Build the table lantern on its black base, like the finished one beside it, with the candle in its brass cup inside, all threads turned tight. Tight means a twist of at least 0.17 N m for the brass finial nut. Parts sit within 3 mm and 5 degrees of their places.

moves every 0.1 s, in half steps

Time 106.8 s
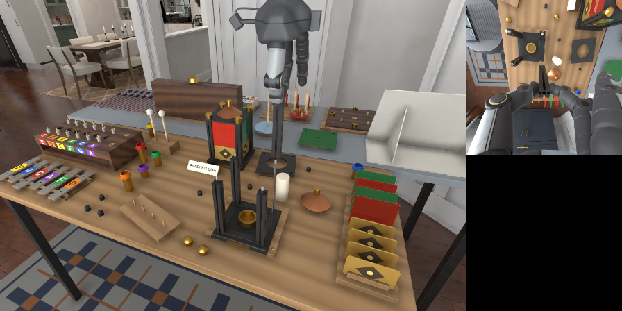C532 R523542379502600505538494592012t500480674i530606672m500516676r470600675e427442317

hold
R498504500
R498508498
R498512500
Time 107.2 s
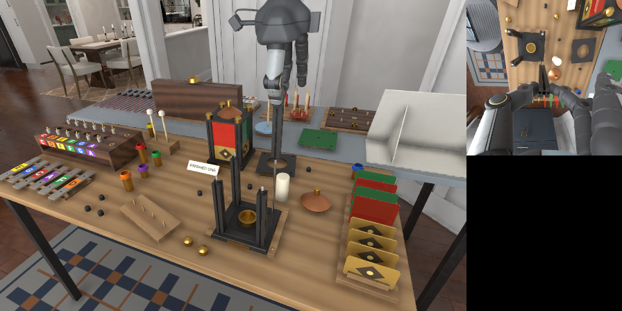C532 R523543380502600505538494592012t500480674i530606672m500516676r470600675e427442317

R498514500
R498514500
R498514500
R500512500
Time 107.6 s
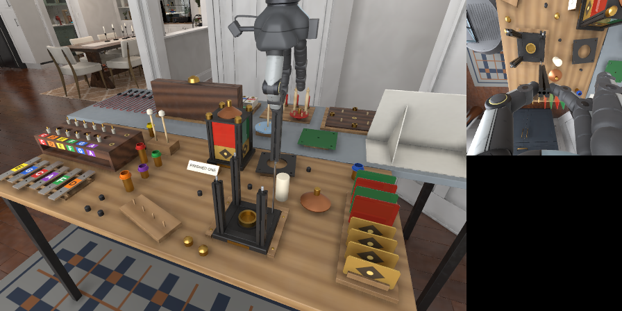C532 R523545380502600505538494592012t500480674i530606672m500516676r470600675e427442318

R500512500
R500512500
R500510500
hold
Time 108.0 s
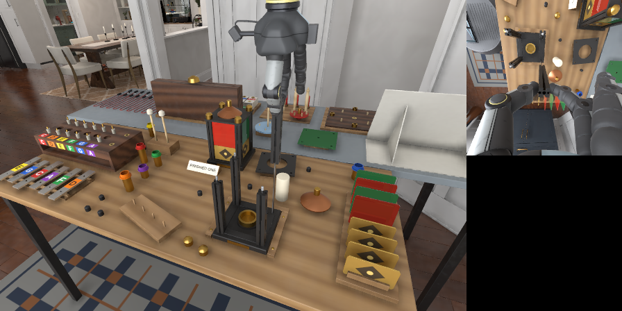C532 R523547380502600505538494592012t500480674i530606672m500516676r470600675e427443318

hold
hold
R498532500
R498564500
R500592500
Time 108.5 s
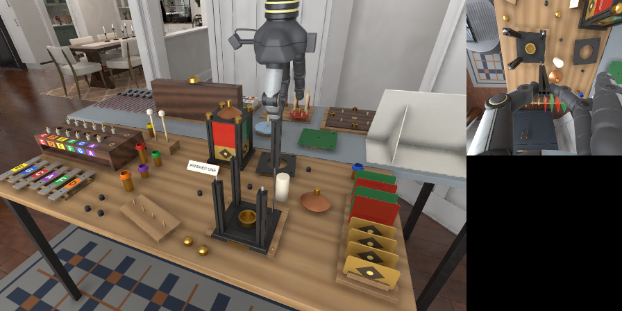C532 R522553380502600505538494592012t500480674i530606672m500516676r470600675e428444320

R500596500e513522536
R500598498
R500600500
R500600500
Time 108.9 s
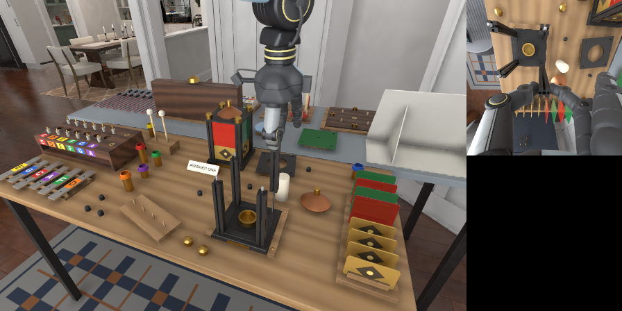C532 R523572380502600505538495592012t500480674i530606672m500516676r470600675e431449328

R498598500
R498584500
R498566500
R498536500e504512516
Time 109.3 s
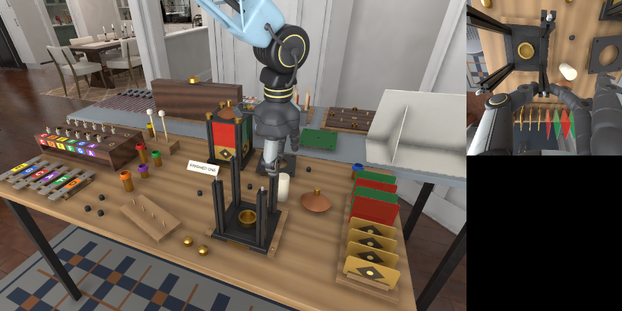C532 R523589380502600505538495592012t500480674i530606672m500516676r470600675e436454334

hold
hold
hold
Rt500513495m500479491
Rt500499500i500501500m500499500
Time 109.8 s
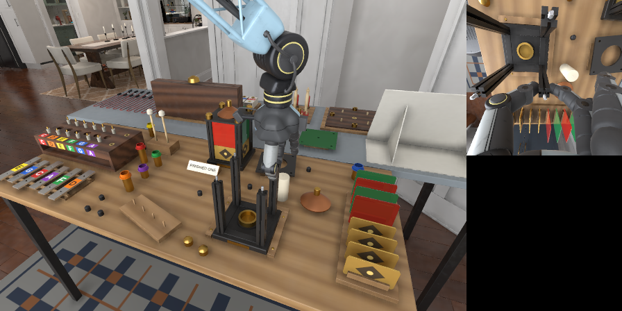C532 R523591379502600505538494592013t500480674i530606672m500516676r470600675e436455335

R498498502m500501500
R498492502
R500466500t500500499i500500501
R500436498t500499500i500498502m500500499
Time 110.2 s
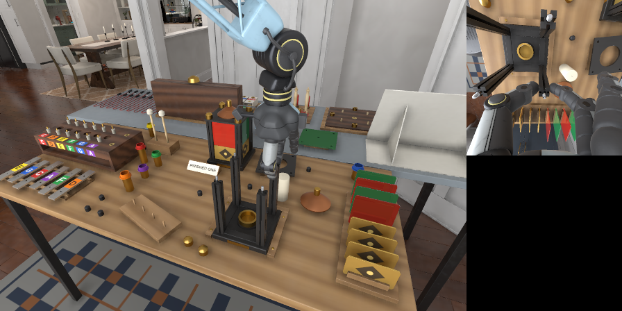C532 R522590380502600505538494592017t500478675i530606671m500519677r470600675e435454334

R500416498t500495500i500501500m500504500r500502499
R500418500t500490501i500511492m500511501r500513492
R500448502t500487501m500514501r500514491
R502480500i500515488m500512501r500513491
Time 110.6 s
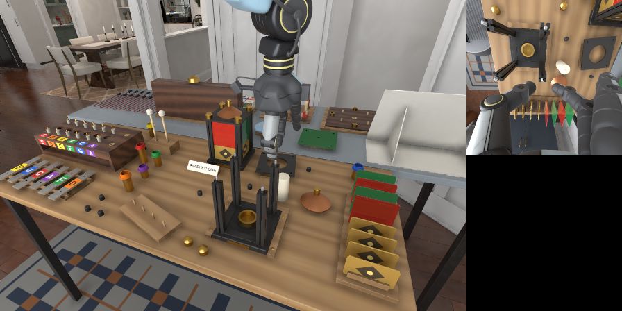C532 R522573380503600506538494592034t500470675i530609669m500527678r470610669e432448327

Ri500514489r500512491
Ri500511491r500511491
Ri500508493
hold
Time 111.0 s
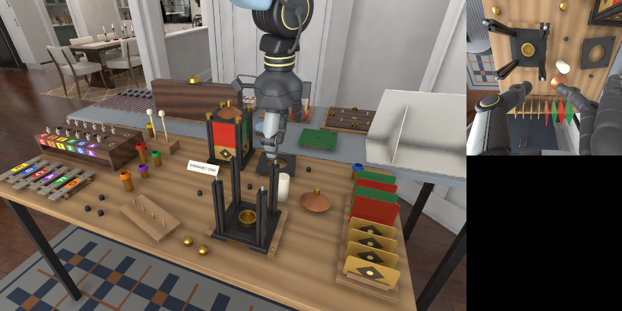C532 R523573380502600505538494592046t500464675i530620661m500534678r470621660e432449328

Rt500496502i500502498m500504501r500501499
Rt500481506i500495504m500518504r500494505
Rt500461505i500482512m500532504r500481513
Rt500454500i500481512m500546500r500479513
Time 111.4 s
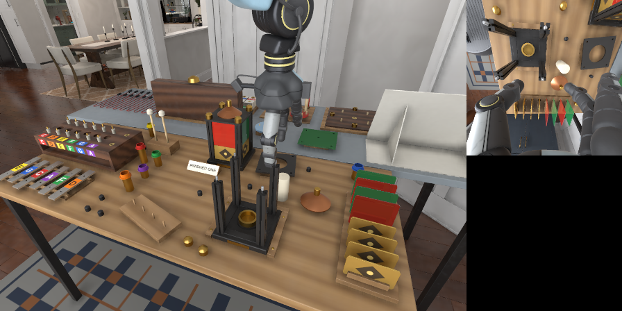C532 R523573380502600505538494592097t500439682i530606672m500559683r470607671e432449328

Rt500462495i500480509m500534497r500478511
Rt500479495i500490503m500522495
Rt500487496m500510497
hold
